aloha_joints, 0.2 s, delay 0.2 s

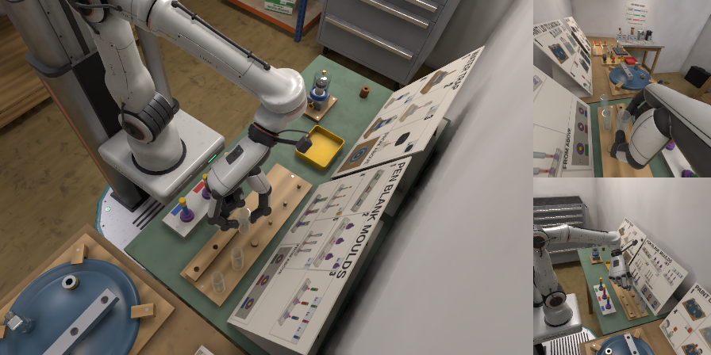R joints -11 -8 118 -76 102 122, 487 -109 102, 40 -25 -88, -54 -84 0, 10, tips 25 44 154, 25 86 156, 10 64 89, -14 61 80, -31 60 72. Torso joints 297. Camera 673 -351 802, -27 45 -85, 81 58 6
[-0.200, -0.147, 2.055, -1.319, 1.774, 2.130, 0.07, 0.025, 0.044, 0.154, 0.025, 0.086, 0.156, 0.010, 0.064, 0.089, -0.014, 0.061, 0.080, -0.031, 0.060, 0.072, 0.297]

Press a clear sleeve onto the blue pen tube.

[-0.177, -0.309, 2.106, -1.404, 2.037, 2.028, 0.00, 0.027, 0.063, 0.146, 0.029, 0.068, 0.146, 0.010, 0.064, 0.089, -0.014, 0.061, 0.079, -0.031, 0.060, 0.072, 0.296]
